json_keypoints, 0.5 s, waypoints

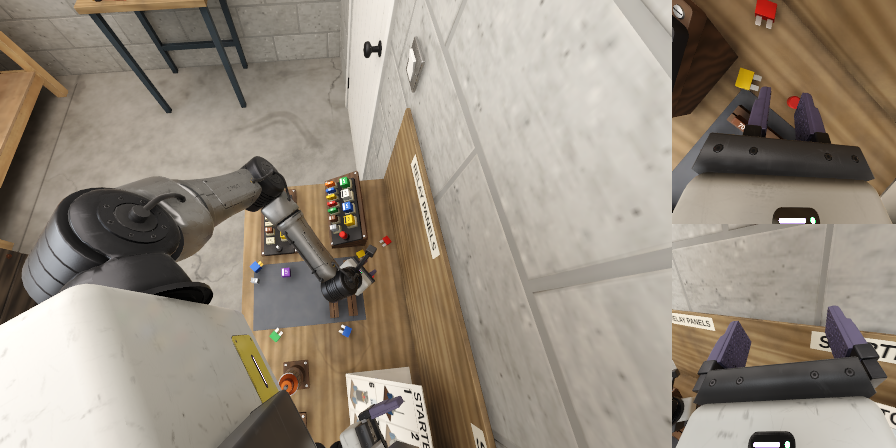R 196 -156 393, 92 -11 38, -19 -97 16, 94. L 366 136 67, 64 5 -76, 8 -100 0, 32. Base. Head 56 69. Camera 191 47 906, 20 30 -93, 83 -56 0
{"right": {"points": [85.9, -142.4, 347.6, 206.9, -100.9, 383.4, 185.5, -211.2, 402.3]}, "left": {"points": [289.0, 130.1, 158.9, 368.3, 110.6, 67.3, 364.0, 162.4, 67.3]}, "base": [0.0, 0.0, 0.000], "head": [0.982, 1.200]}

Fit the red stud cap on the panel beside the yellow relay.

{"right": {"points": [85.9, -142.6, 347.6, 206.9, -101.0, 383.5, 185.6, -211.4, 402.3]}, "left": {"points": [306.3, 113.4, 137.3, 384.4, 89.6, 45.5, 382.8, 141.5, 45.4]}, "head": [0.980, 1.200]}
